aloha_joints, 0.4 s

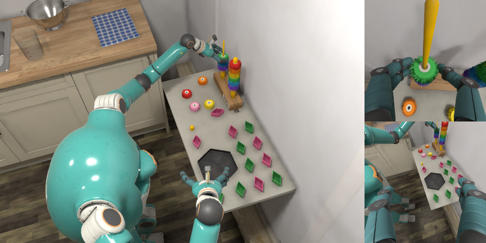R joints 61 66 -14 125 115 -71 74, 367 -80 360, 3 81 -58, 100 -5 -2, 126, tips 0 -75 146, 12 74 147, -12 74 147. L joints 26 57 32 78 -128 69 -100, 543 676 200, 75 16 -64, 22 -98 1, 49, tips 0 32 145, 12 -33 146, -12 -34 146. Torso joints 463. Base. Camera 319 -630 1349, -1 62 -78, 100 -7 -7
[0.456, 1.002, 0.553, 1.359, -2.230, 1.208, -1.742, 0.39, 0.000, 0.032, 0.145, 0.012, -0.033, 0.146, -0.012, -0.034, 0.146, 1.071, 1.147, -0.253, 2.186, 2.012, -1.235, 1.296, 1.00, 0.000, -0.075, 0.146, 0.012, 0.074, 0.147, -0.012, 0.074, 0.147, 0.463, 0.000, 0.000, 0.000]

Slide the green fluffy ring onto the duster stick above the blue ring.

[0.454, 0.997, 0.548, 1.356, -2.232, 1.198, -1.744, 0.52, 0.000, 0.042, 0.145, 0.012, -0.040, 0.146, -0.012, -0.042, 0.146, 1.072, 1.147, -0.253, 2.186, 2.012, -1.235, 1.296, 1.00, 0.000, -0.075, 0.146, 0.012, 0.074, 0.147, -0.012, 0.074, 0.147, 0.463, 0.000, 0.000, 0.000]
